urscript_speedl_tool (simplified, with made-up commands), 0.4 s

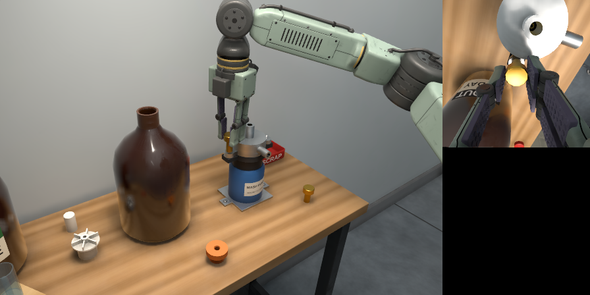R 28 392 730, 0 100 0, 81 0 -59, 26. Base. Camera 584, 1 51 86, 100 -3 0

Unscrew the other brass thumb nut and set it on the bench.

speedl(in_tool([0.000, -0.002, -0.003, -0.01, 0.01, -2.08]), a=5)
rq_move(255)
set_base([0.000, 0.000, 0.000])
